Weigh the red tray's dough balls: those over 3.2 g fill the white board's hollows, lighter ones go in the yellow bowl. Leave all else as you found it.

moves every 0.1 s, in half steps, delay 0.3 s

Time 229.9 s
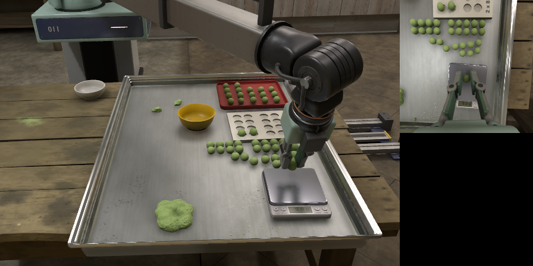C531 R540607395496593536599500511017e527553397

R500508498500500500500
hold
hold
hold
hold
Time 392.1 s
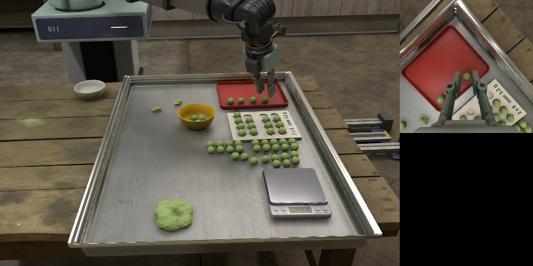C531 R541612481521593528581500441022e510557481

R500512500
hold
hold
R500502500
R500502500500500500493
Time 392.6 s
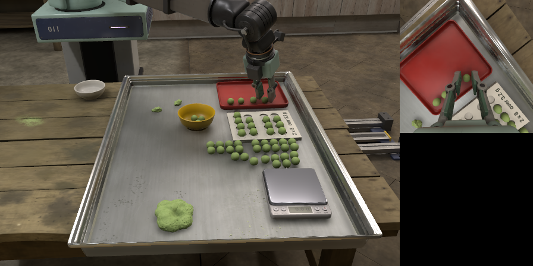C531 R541615481521594529582500442022e510560481

hold
hold
hold
hold
hold
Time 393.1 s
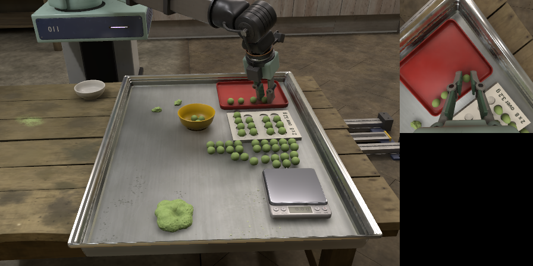C531 R541616481521594529582500442017e510560481

R500484500
R501466494502502500500
R500450465502508500500
R500444431502514500500
R501456392500518500500
R501472370500520500500
R501488356500520500500
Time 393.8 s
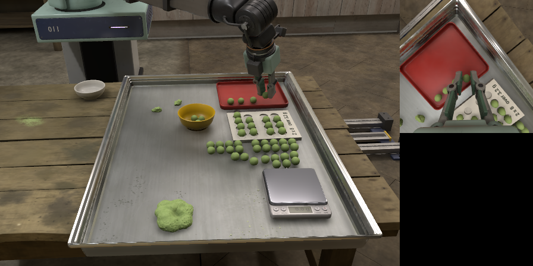C531 R541609477522593529580500440017e510555477

R500496350500520500500
R499500347500520500500
R498500349500522500500
R500500350498522500500
R500500350498522500500
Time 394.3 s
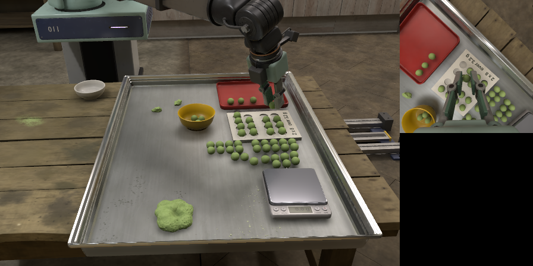C531 R541606449525593526571500429017e510552453

R500500350498520500500
R498502349500520500500
R498502349500522500500
R499504356500522500500
R499512370500522500500
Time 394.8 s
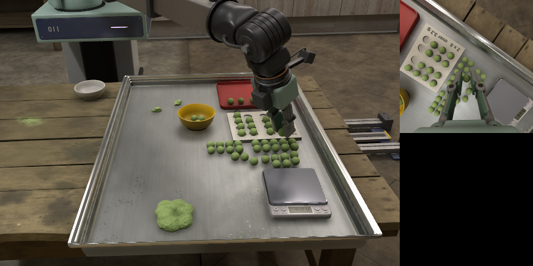C531 R541606421529593522561500421017e510552432

R501520392498520500500
R499528427
R501530460498508502500
R501524484
R501516494500502500505
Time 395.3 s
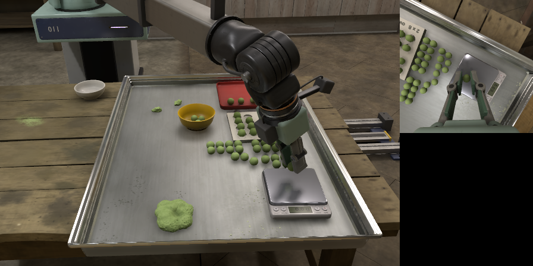C531 R540608394532593517548500412017e509555405

hold
R500502500500500500500
R500500500
hold
hold
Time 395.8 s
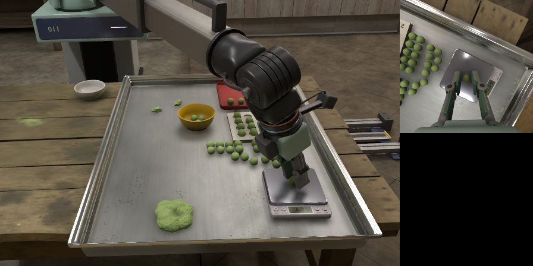C531 R540612392532593517546500411022e509557403

hold
hold
R500502500
hold
hold
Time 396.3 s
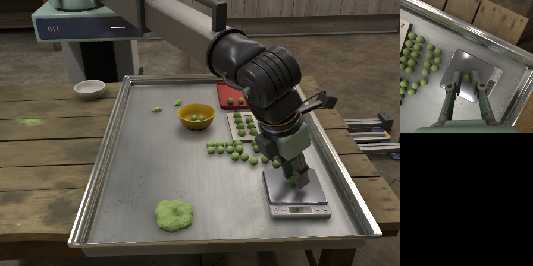C531 R540612392532593517547500411022e509557403

hold
hold
R500500500500500500493
hold
hold
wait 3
